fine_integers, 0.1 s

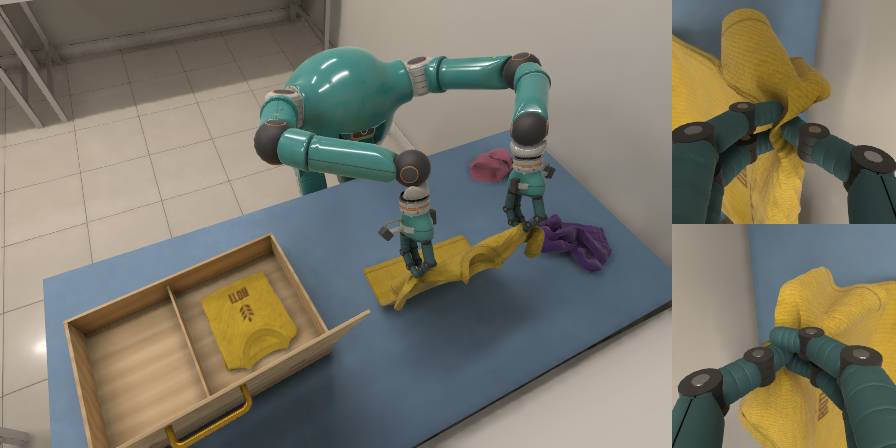R 690 -145 294, 53 -1 -85, -85 -3 -52, 0, tips 0 -2 142, 12 -2 142, -12 8 145. L 689 152 295, 53 -1 -85, 85 1 53, 0, tips 0 6 142, 12 -8 144, -12 -8 144. Base. Camera 958 -516 1030, -50 28 -82, 42 91 5
69031,-14531,29362,-19383,18942,-5645,0,0,-221,14151,1151,-158,14174,-1151,772,14526,68869,15164,29534,19003,19111,5334,0,0,578,14195,1152,-818,14407,-1151,-770,14434,0,0,0

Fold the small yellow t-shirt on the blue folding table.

69189,-14497,29701,-19321,18890,-5700,0,0,1668,12945,1152,-1195,13492,-1152,-1298,13445,68974,15179,29878,18965,19056,5425,0,0,-1517,12898,1151,815,13627,-1151,918,13601,-16,-14,-1
